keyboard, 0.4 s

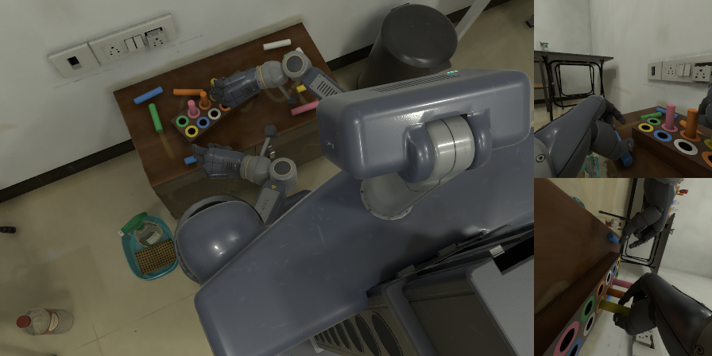R -98 1002 594, -72 51 47, -57 -5 -82, 6, tips 15 31 124, 16 60 126, 7 44 67, -10 42 60, -22 41 54. L -127 1026 435, -54 62 57, 83 49 27, 17, tips 15 -25 125, 15 -70 126, 6 -44 74, -10 -40 66, -21 -39 60. Base. Camera 1479, 4 95 32, 100 -4 0

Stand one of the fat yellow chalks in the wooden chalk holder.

R> f12 x6 thumb 1 -1 0 index 0 2 0 middle 1 0 1 L> a34 r9 w24 k1 q2 l8 x1
